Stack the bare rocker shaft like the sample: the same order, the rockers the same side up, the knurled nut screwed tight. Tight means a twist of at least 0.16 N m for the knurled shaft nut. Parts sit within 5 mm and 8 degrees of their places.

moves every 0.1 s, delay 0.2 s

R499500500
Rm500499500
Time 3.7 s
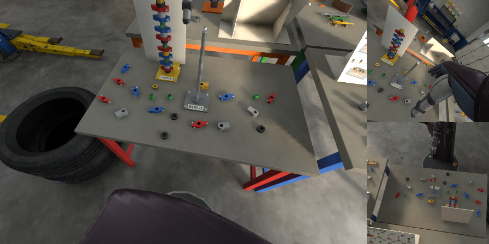C558 R505532333500600500541500591081t513490603i518589604m503590605r489590602l476588586e544483262 E524559

Ri498500500m500484499r500491501l500498501
Ri496500500m500463488r500464495l502480506
Ri496500500m501453468r502446473l505455497
Ri497500500m502464463r502456456l506448473
Rm502483472l504466460
Rm501496488
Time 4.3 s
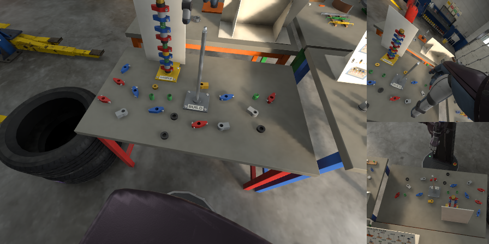C558 R505532333500600500541500591065t513490603i514589604m504545585r490543588l479555589e544483263 E524559

Rm500499494l500500488
Rt500501500i500499500m500500496r500501495l500501495
R505504496501500501500t500512501i500489501
R515510491501499503500t500514501i500486501
R528518484502498504500t500509502i500491502r500500499e540501488
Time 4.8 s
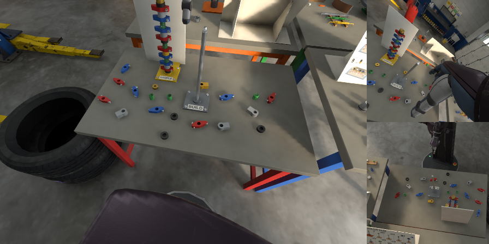C558 R505532333500600500541500591059t513490603i513588604m505537563r491534557l482533551e544483263 E524559

R539526478502498505500t501523500i501477500m500500498r500500498l501500498e555506487
R545531474502498505500t500509500i500491500m500500499r500499500l501500500e564514487
R546532472502498505500t501523497i501478497m500500498r500500498l500500499e562517482
R546532472502498505500t499491499i499510499m500500501r500500501l500500501e557519476
R545531472501498505500i499512500l500500501e552520472
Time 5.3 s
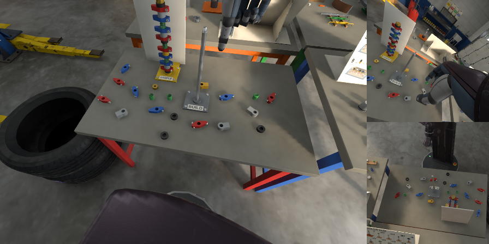C558 R521543324492600504539500592024t513514605i513564606m505537561r491534555l482533549e563485257 E524559

R539528476501499505500
R530522482501499504500
R518514489501499503500
hold
R500501499
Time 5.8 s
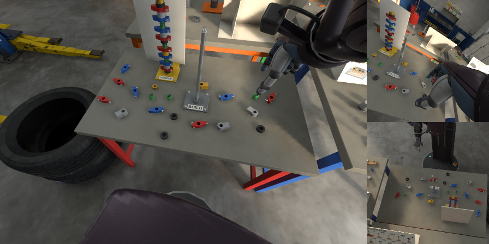C558 R540556313484598507536500593038t512505604i512574605m505537562r491534555l482533550e587495246 E524559

hold
hold
hold
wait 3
B501500501
B509503508
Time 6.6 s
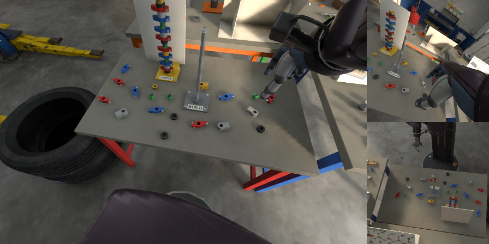C558 R541557312483598507536500593038t512505604i512574605m505537562r491534555l482533550e590497244 E524559

B523508520
B538514534
B548518543
B555521549
R498500501 B554520548
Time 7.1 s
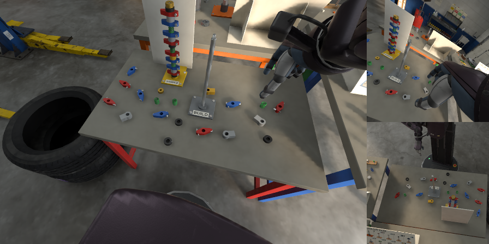C558 R541557313483598507536500593038t512505604i512574605m505537562r491534555l482533550e590497241 E524559

B549518544
B538514535
B525509523
hold
hold
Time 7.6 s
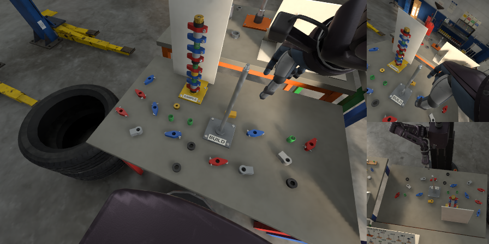C559 R540557311483598506536500593038t512505604i512574605m505537562r491534555l482533550e590497240 E524559

hold
hold
hold
hold
hold
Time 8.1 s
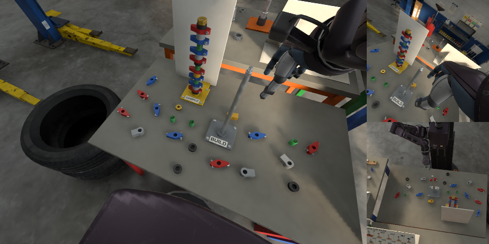C558 R541557312483598507536500593038t512505604i512574605m505537562r491534555l482533550e590497244 E524559

hold
R501501500501496501500
R505505501501492503500
R515512502501486504500
R525518503501483505500
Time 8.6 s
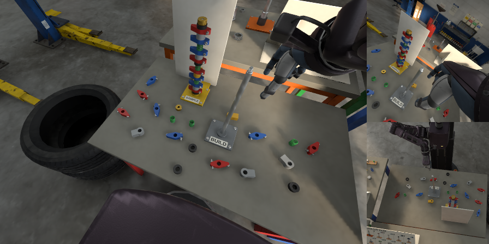C558 R541557312482598507533500594038t512505604i512574605m505537562r491534555l482533550e591498244 E524559

R533526503501481505500
R538532502501481505500
R540537499501482505500
R541539496500485504500
R539541493500487504500
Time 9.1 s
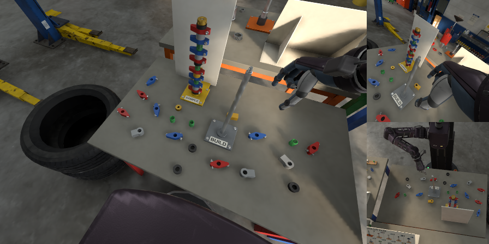C558 R555569313473596501504500600038t512505604i512574605m505537562r491534555l482533550e605516237 E524559

R538543491500489504500
R536544487500491504500
R535543485500492503500
R533544482499493503500
R532543480499494503500
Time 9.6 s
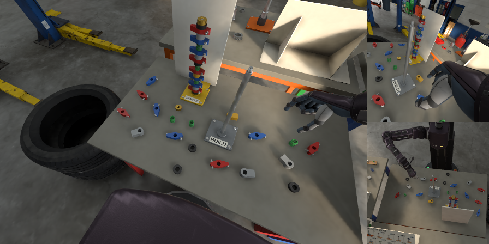C558 R574589308465594495485500599038t512505604i512574605m505537562r491534555l482533550e613536226 E524559

R531543478499495503500
R530543476500495503500
R529543474500494502500
R529542472499494502500
R527541472499494503500
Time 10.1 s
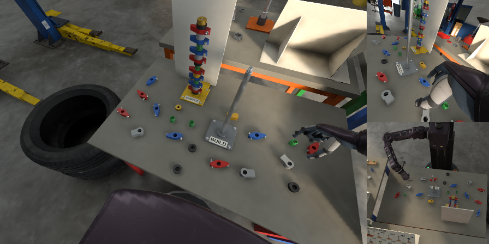C558 R589611298460591490476500597038t512505604i512574605m505537562r491534555l482533550e614549218 E524559

R526542471499494503500
R525543472499492503500
R523543474498491503500
R516538481498491503500
R509529488498492503500
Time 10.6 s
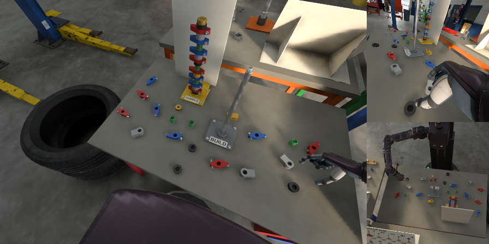C558 R603632284456589484465499594038t512505604i512574605m505537562r491534555l482533550e614557217 E524559

R503516495e498514510
R500506499
R499501500500499499500
hold
hold
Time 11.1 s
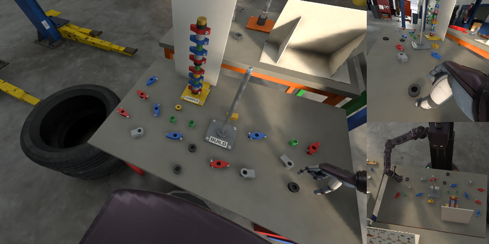C558 R606642279455586478457500590038t512505604i512574605m505537562r491534555l482533550e613564223 E524559

R491506497t500506500i500496500
R483514494e498508493
R481521493i500496500e497514494
R485523495t500504500i500496500e496516497
R491519498t500499500i500499500e497514502
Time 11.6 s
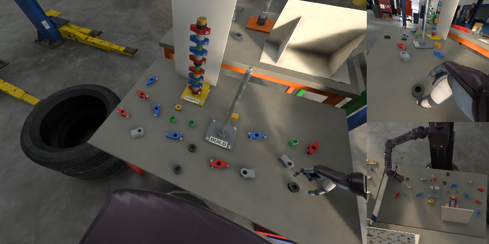C558 R603645278455587478456500590032t512509604i512571605m505537562r491534555l482533550e613566222 E524559

R496513499t501510499i501489499m500500499r500500499l500500499e498510502
Rt500502500i500497500m500500501r500500501l501500500e499506501
Rt501515498i501485498m500500499r500500499l500500499
R499501500t499499500i500503500m500500501r500500501l500500501
Rt499497500
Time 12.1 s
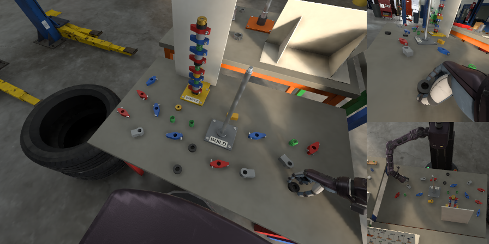C558 R600652277455587478456500590023t514514604i513563605m505537562r492534555l482533550e612571222 E524559

Rt498494501i499507501
Rt498494501i499506501
Rt498504500i499497500
Rt499505500i500495500
Rt499506500
Rt499505500i500494500
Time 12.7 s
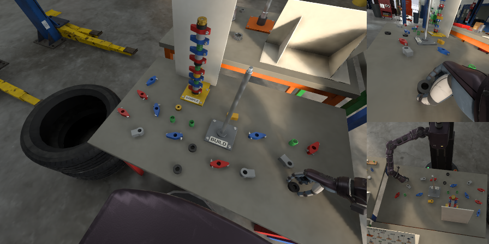C558 R600652277455587478456500590024t514514605i513565606m505537563r492534556l482533550e612571222 E524559

Rt499505500i500494500
Rt499505500i500494500
Rt499505499i500494499r500500499
Rt499513496i501486496m500500498r500500498l501500498
Rt500520493i502479493m500500497r500500497
Rt501522493i503479493
R499499500i503479493m500500497r500500498l501500498
R499496500m500500497r500500498
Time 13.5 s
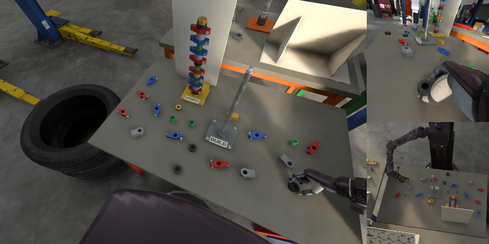C558 R600652277455587479456500590016t513519604i512559605m505537560r492534554l482533549e612571222 E524559

R499489500r500500498l500500498
R499482500t501515496i503485496m500500497r500500498l500500498
R498475501500502500500t500510498i502490498r500500498
R498471502500505501500t500511498i502489498m500500498r500500498l500500498
R496465508500508501500t500514497i501487497m500500498r500500498
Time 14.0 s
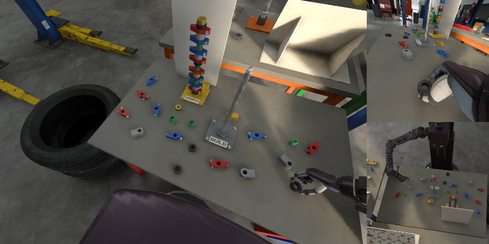C558 R600647277455587478456500590016t513519604i513559605m505537556r492534551l482533546e612569220 E524559

R492458516500510500500t501516496i501485496m500500498r500501498l500501498
R488454526500511500500t502518495i502483495
R486454532500512500500t502520494i503481494m500501499r500501499
R486455534500511500500t503522494i504479493m500501499r500501499l500501499
R488454533500511501500
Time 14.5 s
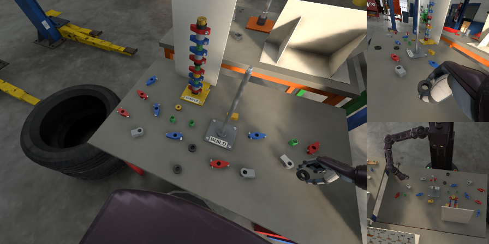C558 R596629285452587485470500595016t513520604i512559605m505537554r492534548l482534543e613561213 E524559

R490452531500512501500e502487504
R490451529500512500500r499501499e502485505
R487451527500512500500
R482452527500512500500
R477454526500512501500
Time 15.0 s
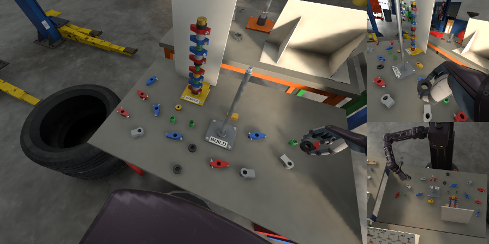C558 R591606300451587494489500599016t514520605i514559605m505538553r491535547l482535543e614555214 E524559

R473456526500511501500
R470458526500510501500
R467460526500510500500
R464463526500510500500e499480528
R462464526500510500500
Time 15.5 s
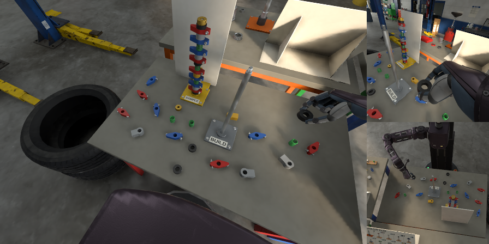C558 R580585313450586504507500600016t514520605i514559605m505538553r491536547l482535543e614549221 E524559

R460465525500510500500
R459467525500510500500
R459468525500511501500
R458470526500512501500e484472541
R462475522501512500500
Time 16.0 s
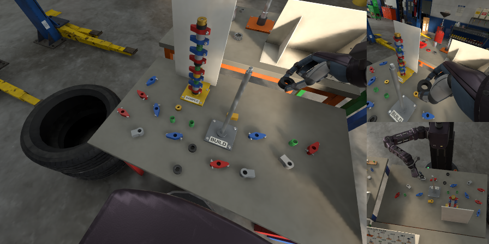C558 R562568326452587511524500597016t514520605i514559605m505538553r491536547l482535543e613539238 E524559

R472485515501511500500
R484493508501509500500
hold
R498499500
hold
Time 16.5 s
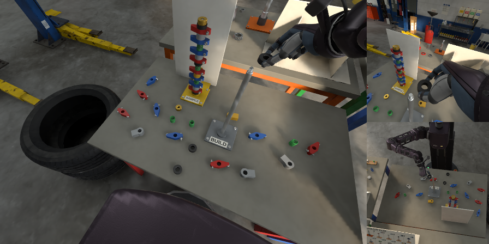C558 R549559334454586521540500591016t514520605i514559605m505538553r491536547l482535543e606529253 E524559

Rt504522493
hold
hold
R498500499
R498500499499500500500
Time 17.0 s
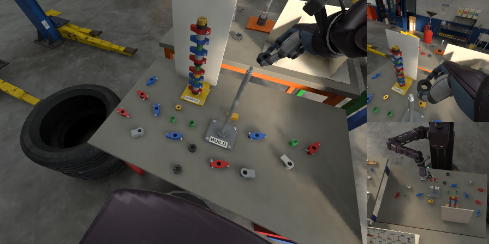C558 R548559334454586521541500591016t516520605i514559605m505538553r491536547l482535543e605528254 E524559

Rt501521493
hold
hold
R491501496
R484501493
R480501492
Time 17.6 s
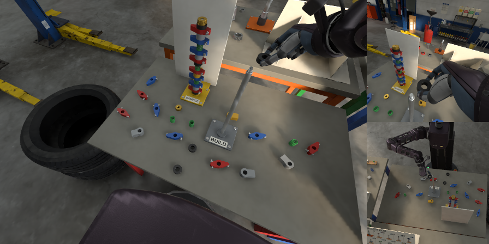C558 R548560334454587520541500591016t516520604i514559605m505538553r491536547l482535543e605528254 E524559

R481501492t500521494
R488502495
R494504497
R498507500
R499509500
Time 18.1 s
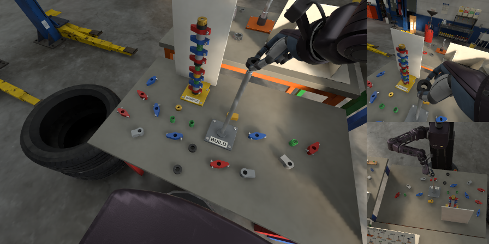C558 R541560331454587520541500591016t515520604i514559605m505538553r491536547l482535543e604527256 E524559

R499511500
R499513499
R499521499
R499530500e502514503
R499542500e503521504
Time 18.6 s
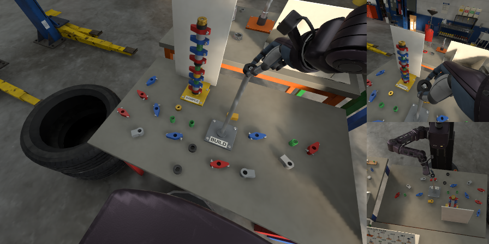C558 R541565331454587520541500591016t515520604i514559605m505538553r491536547l482535543e604530257 E524559

R499551499e502528506
R498557499e502535507
R499557499e501537506
R499558499e501539505
R499557499
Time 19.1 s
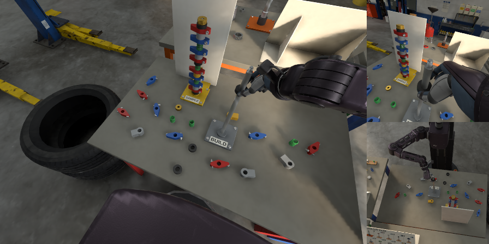C558 R541585331454587520541501591016t515520605i514559605m505538553r491536547l482535543e606541259 E524559

R499558500
R499557500e495540501
R499557499e494537500
R499557499e492536500
R499557499e491537498
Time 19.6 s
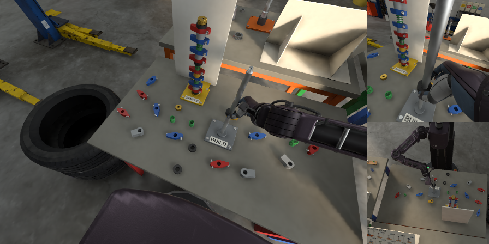C558 R541614331454586520540501591016t515520605i514559605m505538553r491536547l482535543e605560261 E524559

R500556499e489537497
R499547499e490531497
R499535500e492522498
R499520500
R500510500
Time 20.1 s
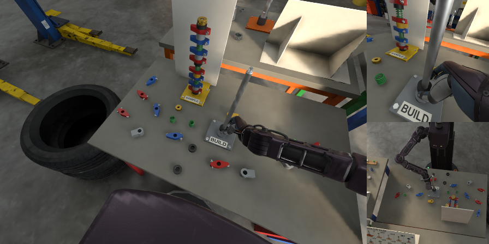C558 R541641331454586520540501591016t515520604i514559605m505538553r491536547l482535543e600578260 E524559

hold
hold
Rt501514496i501484496
Rt500509498i499490498
Ri500490498
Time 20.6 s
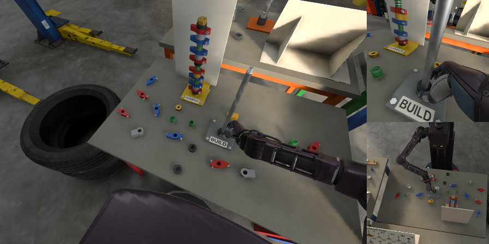C558 R541647331454586520541500591016t515520605i514559605m505538553r491536547l482535543e599581260 E524559

Rt500505499i500494499
R499499500t500501500i501499500
R499498500t500498500i501502500
R499497500t500496500i501504500
R501493499t500489500i501510500m500499502r500500501l500500501
R503486498t499488500i500512500m500499506r501497503l500499504
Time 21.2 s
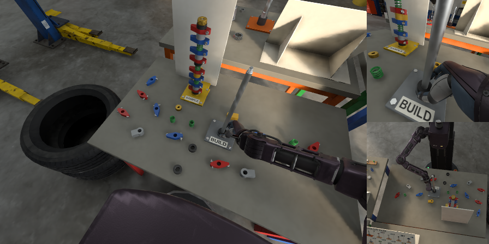C558 R541647331454586520541500591019t514518605i513561606m505538553r491536547l482535543e599581260 E524559

R509479495i499508500m500498506r500498505
R516475492t499496500m500499506r500499503
R519477486500499500500m500500504r500500502l501499503
R514485478500497500500m500501503r500500502l501499503
R503494467500494500500t499501500e513491475
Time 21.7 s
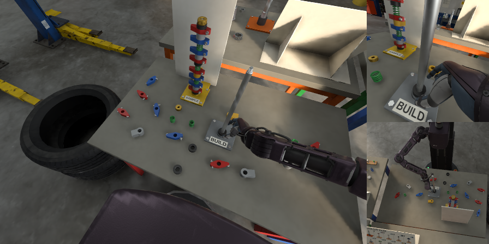C558 R545639329454587520541500591036t514506605i513573606m505536559r491534551l481534546e602576257 E524559

R492501455500493500500r500500502e511498471
R484505445500492500500r500500502l500500501e509505467
R481507441500492500500e507509464
R484510449500493500500e504509470
R488515465500494500500r500500501e500510480
